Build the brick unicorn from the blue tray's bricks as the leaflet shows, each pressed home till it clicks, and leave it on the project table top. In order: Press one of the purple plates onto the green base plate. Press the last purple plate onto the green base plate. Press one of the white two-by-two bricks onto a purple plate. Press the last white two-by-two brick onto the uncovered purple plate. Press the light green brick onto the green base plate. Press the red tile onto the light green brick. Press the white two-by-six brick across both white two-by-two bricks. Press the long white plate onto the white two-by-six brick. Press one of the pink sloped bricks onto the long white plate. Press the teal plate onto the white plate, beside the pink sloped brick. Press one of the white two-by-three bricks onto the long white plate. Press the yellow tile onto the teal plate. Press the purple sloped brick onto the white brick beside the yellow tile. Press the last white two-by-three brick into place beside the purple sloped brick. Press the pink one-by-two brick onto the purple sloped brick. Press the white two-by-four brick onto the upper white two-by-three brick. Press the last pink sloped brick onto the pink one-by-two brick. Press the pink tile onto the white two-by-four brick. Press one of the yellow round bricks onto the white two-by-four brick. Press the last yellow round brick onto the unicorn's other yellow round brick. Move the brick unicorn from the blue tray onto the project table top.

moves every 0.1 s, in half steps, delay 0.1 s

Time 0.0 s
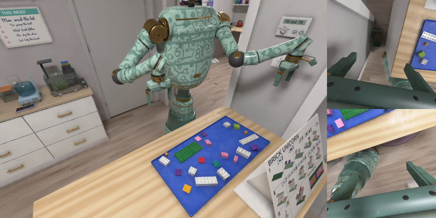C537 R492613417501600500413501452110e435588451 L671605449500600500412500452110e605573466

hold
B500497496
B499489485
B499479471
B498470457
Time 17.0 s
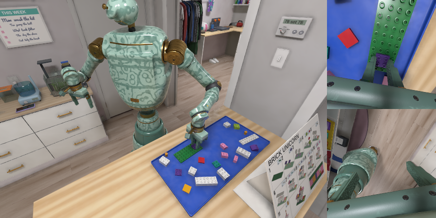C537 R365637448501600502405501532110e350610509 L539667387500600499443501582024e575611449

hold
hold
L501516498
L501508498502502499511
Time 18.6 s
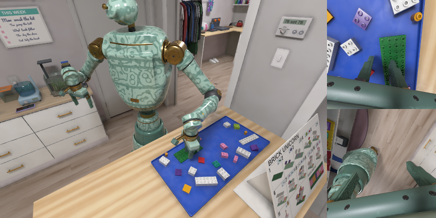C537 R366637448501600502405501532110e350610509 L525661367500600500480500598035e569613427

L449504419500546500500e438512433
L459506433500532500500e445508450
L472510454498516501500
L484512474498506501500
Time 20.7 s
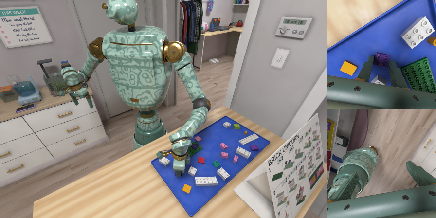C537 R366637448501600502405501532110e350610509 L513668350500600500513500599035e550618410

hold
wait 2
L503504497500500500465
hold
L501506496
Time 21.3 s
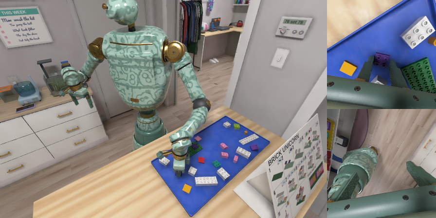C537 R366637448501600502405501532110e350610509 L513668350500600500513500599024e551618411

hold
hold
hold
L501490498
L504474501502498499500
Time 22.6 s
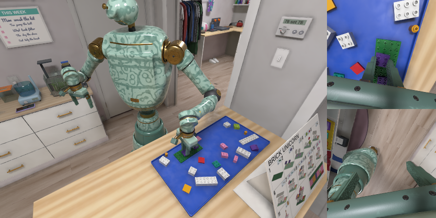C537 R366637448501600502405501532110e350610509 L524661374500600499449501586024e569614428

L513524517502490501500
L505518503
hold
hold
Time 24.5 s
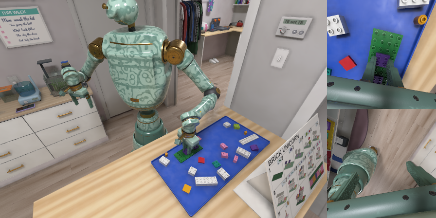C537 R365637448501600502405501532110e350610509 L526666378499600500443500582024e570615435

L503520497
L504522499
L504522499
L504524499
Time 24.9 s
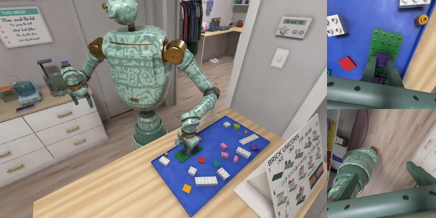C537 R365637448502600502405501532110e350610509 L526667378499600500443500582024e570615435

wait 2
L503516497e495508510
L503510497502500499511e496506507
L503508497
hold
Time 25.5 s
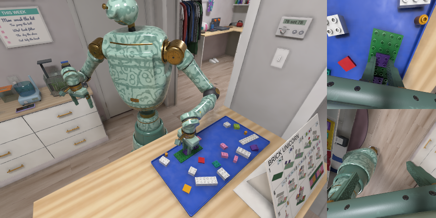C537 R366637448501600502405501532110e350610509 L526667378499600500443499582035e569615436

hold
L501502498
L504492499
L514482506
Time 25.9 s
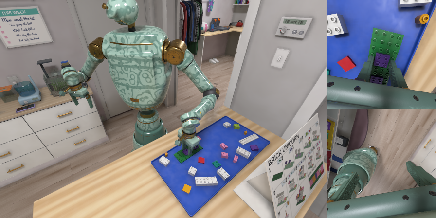C537 R366637448501600502405501532110e350610509 L526667378499600500443499582035e569616436

L540484523500502500500
L565490543500504500508e544464564
L579496554500506500500e540464584
L586500556500506500500e532464593
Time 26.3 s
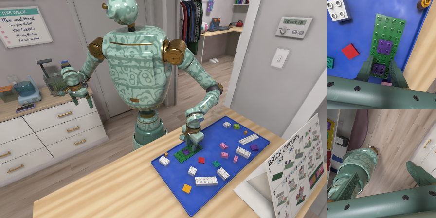C537 R366637448502600502405501532110e350610509 L534663384499600500444500583043e576610442

L586502556501506498500e519468597
L586504556501506498500
L586504556502506499500
L586502556502506499500
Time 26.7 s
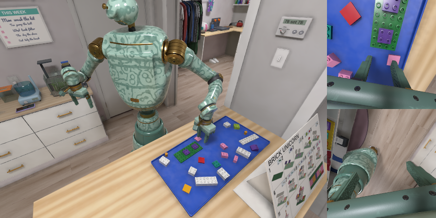C537 R365637448501600502405501532110e350610509 L552662397499600500448500586043e580604462

L588502557501506498500e483476591
L588504557501506498500e476478587
L586502558502506499500e464490582
L586502558500506500500e455502572
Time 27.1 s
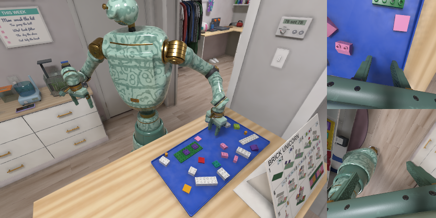C537 R366637448501600502405501532110e350610509 L571662410500600500452500588043e577598478

L584504556501506498500e449512561
L581504555501504498500e454512549
L573506549502504499500e466502539
L560508540e478494532
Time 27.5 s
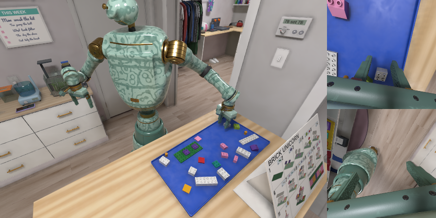C537 R366637448501600502405501532110e350610509 L589661422500600500456500590043e569601488

L541510525
L523512514
L509510503
hold
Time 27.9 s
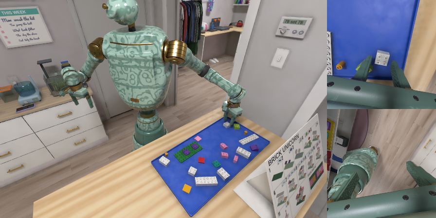C537 R366637448501600502405501532110e350610509 L598662429500600500457499590043e568600490

hold
hold
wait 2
L501502498
hold
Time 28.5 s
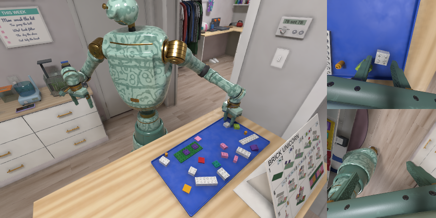C537 R366637448501600502405501532110e350610509 L598662429500600500457500590043e568601490

hold
hold
L503512497
L504522499
L502530499500502500500
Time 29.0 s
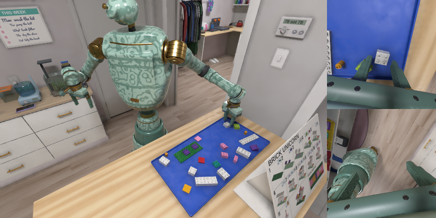C537 R366637448501600502405501532110e350610509 L598663429500600501457500590043e568601490

L502532499
L501524498
L501516498
hold
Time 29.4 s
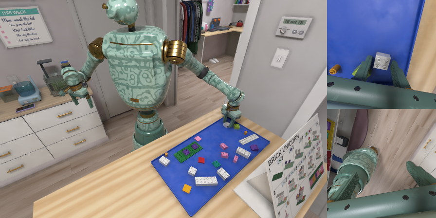C537 R366637448501600502405501532110e350610509 L598668430500600500458500591043e566603489

hold
hold
L501504498500500500460
L501506498500500500460
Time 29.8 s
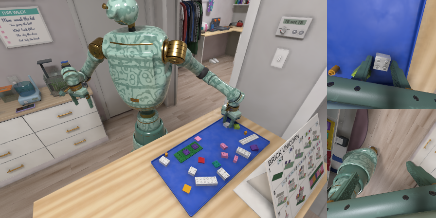C537 R366637448501600502405501532110e350610509 L598668430500600500458500591042e566604489

L501506498500500500469
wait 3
L501490498
L494474493e496484522
L469468474501498502500e501484516
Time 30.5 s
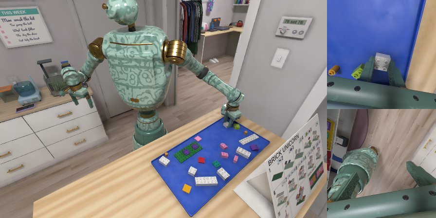C537 R366637448501600502405501532110e350610509 L598668430500600500458500591030e566603490

L442472455501496502500e504488507
L424484441500494500500e505496496
L416496436500494500500e508504485
L416502436501494502500e511508476
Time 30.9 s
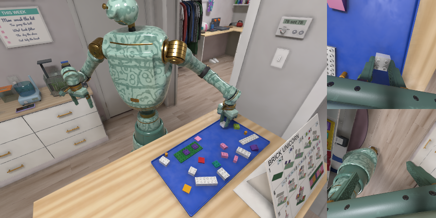C537 R366637448501600502405501532110e350610509 L587661422501600500455500589030e569602488

L416502436501492502500e513512467
L413502434501490502500e514514456
L416502436501492502500e515514447
L416502436499492502500e517512438
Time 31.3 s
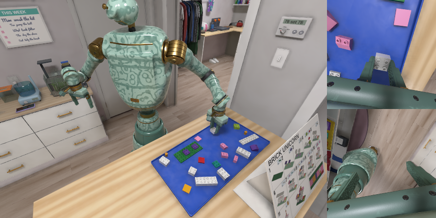C537 R366637448501600502405501532110e350610509 L570660410501600501451500587030e573605477

L416502436498492501500e515514431
L416502436500492500500e510514422
L421502440501494502500e501514420
L439510451
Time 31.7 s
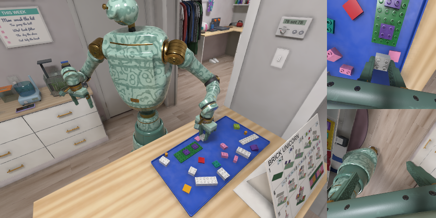C537 R366637448501600502405501532110e350610509 L549660395501600501445500584030e576609459

L458518465499498502500
L480520481
L496516493
L501510496
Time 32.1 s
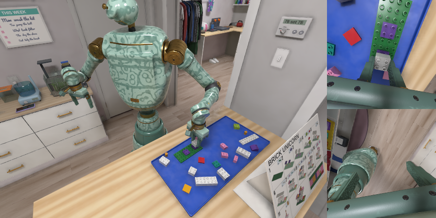C537 R366637448501600502405501532110e350610509 L539662387500600500444500583030e574612449

hold
hold
hold
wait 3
L501510498
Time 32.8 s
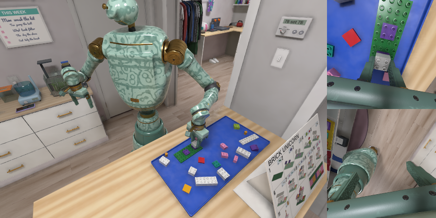C537 R366637448501600502405501532110e350610509 L539663387500600500444500583030e574613449

L501514498
L501516498
L501516498
hold
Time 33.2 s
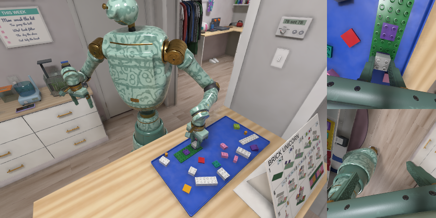C537 R366637448501600502405501532110e350610509 L539664387500600500444500583030e573613449

hold
hold
L501506498
L501500498
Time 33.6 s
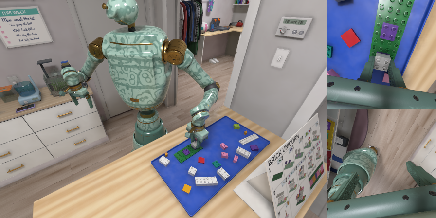C537 R365637448501600502405501532110e350610509 L539664387500600500444500583030e573613449

L501498498
hold
hold
hold
hold
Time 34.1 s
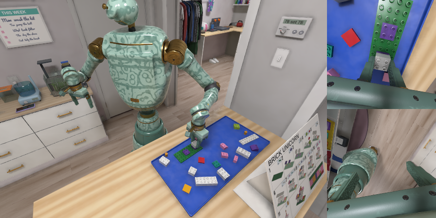C537 R366637448501600502405501532110e350610509 L539663387500600500444500583030e573613449

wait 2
L501506498
L502510499e497504509
L502512499e493506511
L503514497
hold
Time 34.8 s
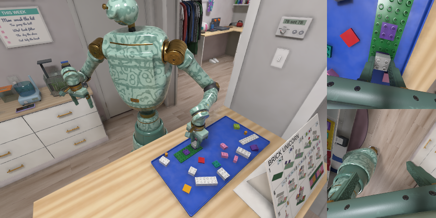C537 R366637448501600502405501532110e350610509 L539664387500600500444500583030e573614450

R504502493
hold
hold
L501514498
L501520498
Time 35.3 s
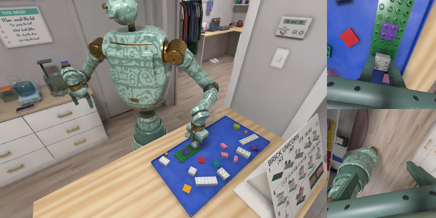C537 R365637448501600502405501532110e350610509 L539665387500600500444500583030e572614450

L502522499
L504522499
hold
L502524499
hold
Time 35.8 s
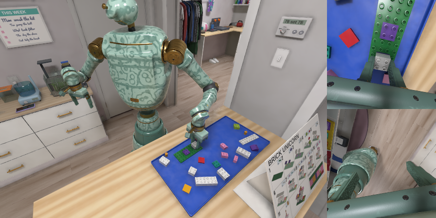C537 R365637448502600502405501532110e350610509 L539665387500600500444500583030e572614450

hold
L501516498
L501508498500500500511
L501506498
hold
L501504498
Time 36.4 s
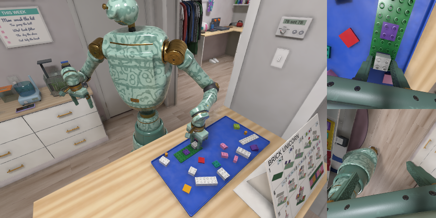C537 R366637448501600502405501532110e350610509 L539666387500600500444500583041e572614450

L501502498
L501488496
L500472492502498499500
L495462468502492499500e517482459
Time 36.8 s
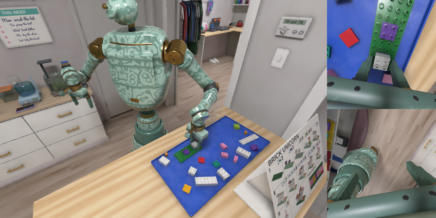C537 R366637448501600502405501532110e350610509 L539664387500600500443500582041e573613450

L488460439501484502503e511484432
L482476413501474502500e495490414
L478496400500464500500e477500409
L478504392498462501500e461508412
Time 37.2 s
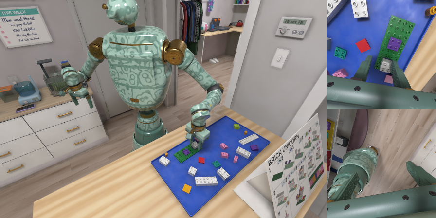C537 R365637448501600502405501532110e350610509 L536656376500600501434499575044e574611435

L479508396498464501500e453510420
L481518408498472501500e449512436
L484530427498482501500e454514458
L491532457e470514482
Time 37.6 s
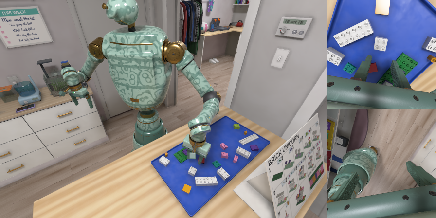C537 R366637448501600502405501532110e350610509 L531657355500600501417500556044e564613417

L497530482e485512500
L500520494
hold
hold
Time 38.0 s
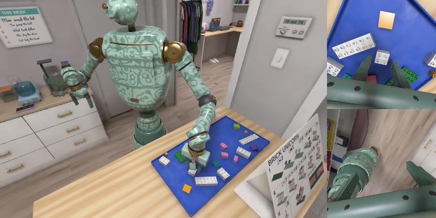C537 R366637448501600502405501532110e350610509 L530662350500600500415500553044e559615414

L501516498
L501526498
L501532498500502500500
L501532496
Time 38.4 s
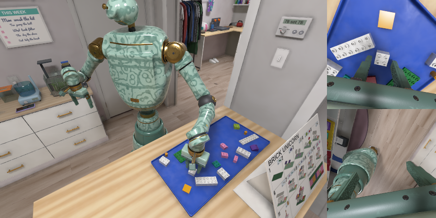C537 R365637448501600502405501532110e350610509 L530664350500600500416500554044e558616415

L503526495
L503518495
hold
hold
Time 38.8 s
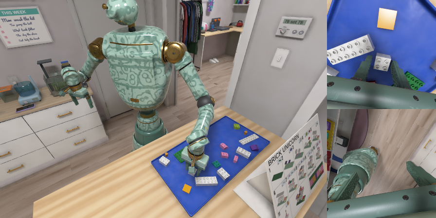C537 R365637448501600502405501532110e350610509 L530668350500600500416500554044e557617415

hold
L501506498500500500460
L501506498500500500460
L501504496502500499460
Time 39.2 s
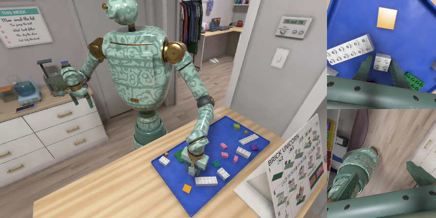C537 R365637448501600502405501532110e350610509 L530669350500600500416500554030e557617416

L503504495502500499490
L501506496501500502490
L501506498501500502490
L501506498500500500500
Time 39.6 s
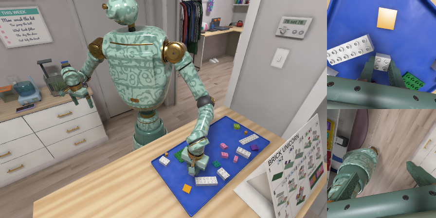C537 R365637448501600502405501532110e350610509 L530669350499600500416499554030e557617415

hold
hold
L503504495
hold
hold
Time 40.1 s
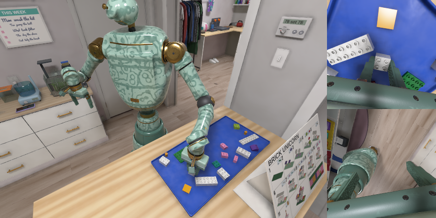C537 R366637448501600502405501532110e350610509 L530669350500600500416500554030e557617415

hold
L501488498
L499470504500502500500
L494462537500514500500e531492528
L492468571500530500500e547490551
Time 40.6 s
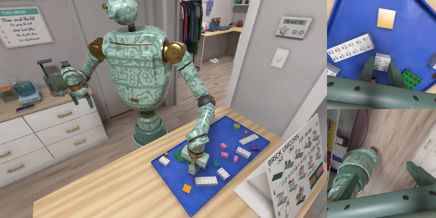C537 R366637448501600502405501532110e350610509 L529665350500600500416500555030e558616415

L489482595502544499500e553490565
L489498602502548499500e546492570
L490514584502538501500
L491520561502524501500
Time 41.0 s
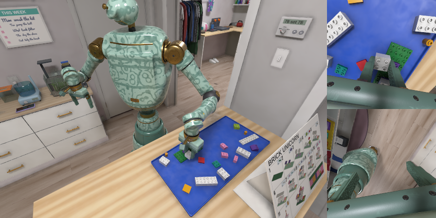C537 R366637448501600502405501532110e350610509 L527659369500600499435501576030e568615428

L497522532
L501520510
L501514498
hold
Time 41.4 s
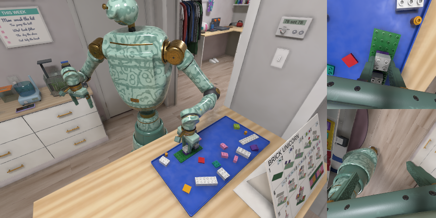C537 R365637448501600502405501532110e350610509 L526663378499600499443500582030e570615435

hold
hold
L503510497500502500500
L503514497
L503516497
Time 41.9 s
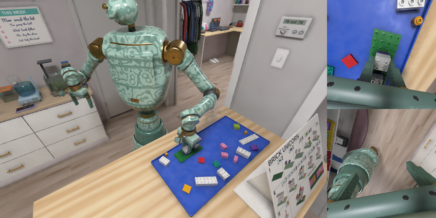C537 R365637448501600502405501532110e350610509 L526663378499600499444500583030e569616435

L501514498
L501512498
hold
hold
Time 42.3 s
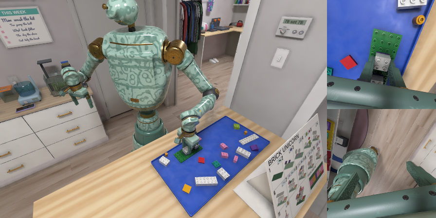C537 R365637448501600502405501532110e350610509 L526665378499600499444500583030e569616436

hold
L501516498
L502524499
L502522499e489510514
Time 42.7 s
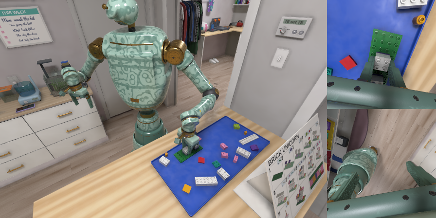C537 R365637448501600502405501532110e350610509 L526665378499600499444500583030e568616436

hold
hold
hold
L501514498
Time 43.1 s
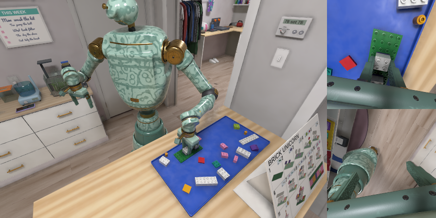C537 R365637448501600502405501532110e350610509 L526665378499600499444500583030e568617436

L501508498500500500511
hold
L501504496
L501502498
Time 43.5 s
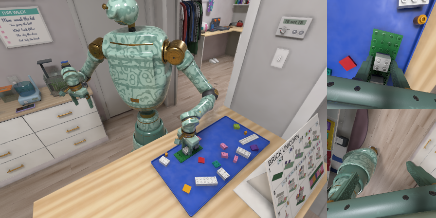C537 R366637448501600502405501532110e350610509 L526666378499600499444500583041e568617437

L503500497
L503488497
L506472498
L524454510500496500500
